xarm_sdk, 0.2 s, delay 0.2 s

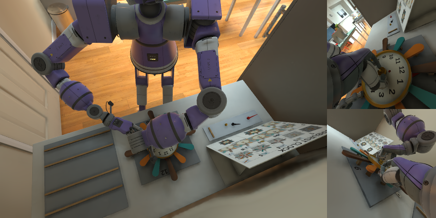R 355 -85 18, 22 48 -85, 36 77 52, 0, tips 33 78 95, 29 110 121, 5 40 64, -10 37 58. L 398 46 37, 0 0 -100, 69 -72 0, 13, tips 20 -27 107, 17 -66 109, 6 -45 63, -10 -43 55. Base. Camera 625 34 785, -48 3 -88, 0 100 3
right.set_servo_cartesian([355.4, -84.9, 18.1, 148.4, -0.2, 155.5])
right.set_gripper_position(0)
right.move_thumb(32.9, 78.0, 94.8)
right.move_index(28.7, 109.7, 121.2)
right.move_middle(5.5, 40.0, 64.3)
right.move_ring(-9.7, 37.2, 58.2)
left.set_servo_cartesian([398.4, 45.7, 36.9, -179.7, -0.1, 43.9])
left.set_gripper_position(119)
left.move_thumb(20.3, -27.1, 106.9)
left.move_index(17.3, -65.6, 108.7)
left.move_middle(6.2, -45.3, 62.5)
left.move_ring(-9.9, -43.2, 55.4)
base.move(0.0, 0.0, 0.0)

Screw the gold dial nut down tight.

right.set_servo_cartesian([356.6, -82.1, 12.6, 150.1, 0.0, 155.2])
right.move_thumb(32.5, 77.8, 94.6)
right.move_index(28.9, 111.9, 120.6)
right.move_middle(5.5, 40.0, 64.2)
right.move_ring(-9.8, 37.2, 58.2)
left.set_servo_cartesian([399.2, 46.6, 36.0, -179.7, 0.0, 43.8])
left.set_gripper_position(194)
left.move_thumb(17.8, -21.3, 106.8)
left.move_index(16.3, -72.4, 108.1)
left.move_middle(6.2, -43.8, 67.5)
left.move_ring(-9.9, -41.2, 59.8)
base.move(0.1, 0.0, 0.0)
